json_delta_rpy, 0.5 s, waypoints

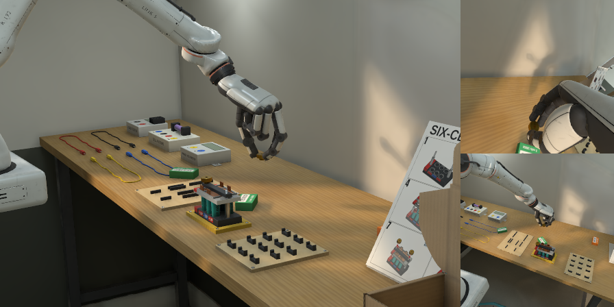R 679 -229 128, 2 0 -100, 55 -83 1, 17, tips 22 49 176, 33 87 178, 8 86 178, -15 61 79, -31 60 72. Camera -331 -1728 567, 51 83 -24, 85 -53 -3

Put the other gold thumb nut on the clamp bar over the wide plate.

{"arm": {"position": {"x": -119.6, "y": -77.9, "z": -0.5}, "rotation": {"roll": 0.1, "pitch": 0.5, "yaw": 3.6}, "grip": 0.01, "thumb": {"thumb_x": 0.5, "thumb_y": 9.7, "thumb_z": -2.7}, "index": {"index_x": -0.8, "index_y": -4.8, "index_z": -1.6}, "middle": {"middle_x": 0.3, "middle_y": -4.6, "middle_z": -1.7}, "ring": {"ring_x": 0.1, "ring_y": -0.2, "ring_z": 0.1}, "little": {"little_x": 0.6, "little_y": -0.1, "little_z": 0.1}}}
